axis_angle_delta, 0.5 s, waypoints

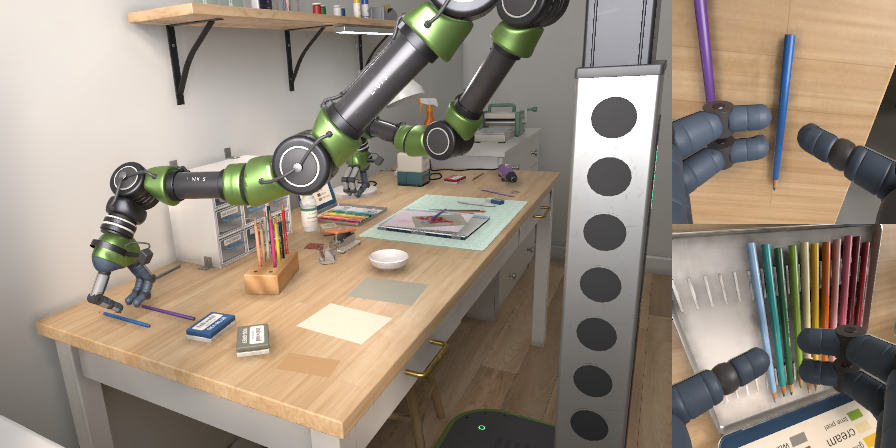R 620 -347 797, -1 36 -93, 0 93 36, 17, tips 0 -18 130, 12 17 131, -12 16 131. L 661 478 769, 0 0 -100, -1 100 0, 17, tips 0 17 130, 12 -16 131, -12 -17 131. Base. Camera -189 1055 1188, 51 -81 -28, -85 -52 -6

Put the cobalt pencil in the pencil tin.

right thumb: 0.0 0.0 0.0; index: 0.0 0.0 0.0; middle: 0.0 0.1 0.0
left position: 0.5 0.0 -2.7; rotation: -0.17 -0.61 -0.78 0.6; gripper: 1.7; thumb: 0.0 0.0 0.0; index: 0.0 -0.1 0.0; middle: 0.0 0.0 0.0
